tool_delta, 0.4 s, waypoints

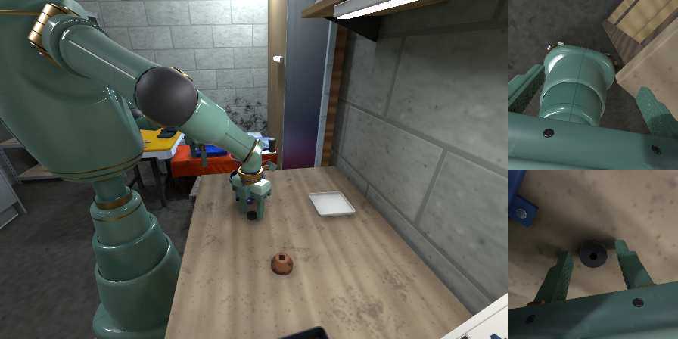R -18 450 571, 0 100 -1, 80 0 -59, 52. L -252 418 906, 0 100 0, 56 0 -83, 110. Base. Camera 473, -1 46 89, 100 3 0

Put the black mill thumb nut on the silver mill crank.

R500500505500500500500 L500500500
